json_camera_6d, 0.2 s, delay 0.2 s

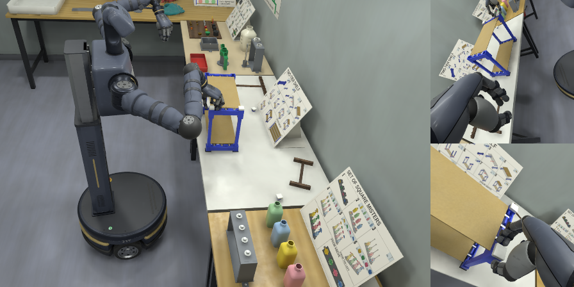R -15 -175 1710, -8 76 65, 99 1 10, 33, tips 14 21 124, 24 69 125, 7 70 125, -10 42 57, -22 41 52. L -306 -615 2106, -8 77 63, -64 -52 57, 16, tips 15 -31 124, 23 -63 125, 7 -62 125, -10 -40 66, -21 -40 59. Base. Camera 1222, 8 -77 -63
{"right": {"position": [-0.015, -0.175, 1.710], "rotation": [-0.070, -0.650, 0.757, 0.995, 0.012, 0.103], "gripper": 0.033, "thumb": [0.014, 0.021, 0.124], "index": [0.024, 0.069, 0.125], "middle": [0.007, 0.070, 0.125], "ring": [-0.010, 0.042, 0.057], "little": [-0.022, 0.041, 0.052]}, "left": {"position": [-0.306, -0.615, 2.106], "rotation": [-0.766, 0.360, -0.533, -0.639, -0.522, 0.565], "gripper": 0.016, "thumb": [0.015, -0.031, 0.124], "index": [0.023, -0.063, 0.125], "middle": [0.007, -0.062, 0.125], "ring": [-0.010, -0.040, 0.066], "little": [-0.021, -0.040, 0.059]}, "base": [0.000, 0.000, 0.000]}

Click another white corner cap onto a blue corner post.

{"right": {"position": [-0.015, -0.179, 1.707], "rotation": [-0.070, -0.649, 0.758, 0.994, 0.016, 0.105], "gripper": 0.040, "thumb": [0.014, 0.020, 0.124], "index": [0.024, 0.073, 0.125], "middle": [0.006, 0.077, 0.125], "ring": [-0.010, 0.041, 0.062], "little": [-0.022, 0.040, 0.057]}, "left": {"position": [-0.306, -0.615, 2.107], "rotation": [-0.766, 0.360, -0.533, -0.639, -0.523, 0.565], "gripper": 0.016, "thumb": [0.015, -0.031, 0.124], "index": [0.023, -0.062, 0.125], "middle": [0.007, -0.062, 0.125], "ring": [-0.010, -0.040, 0.066], "little": [-0.021, -0.040, 0.059]}, "base": [0.000, 0.000, 0.000]}
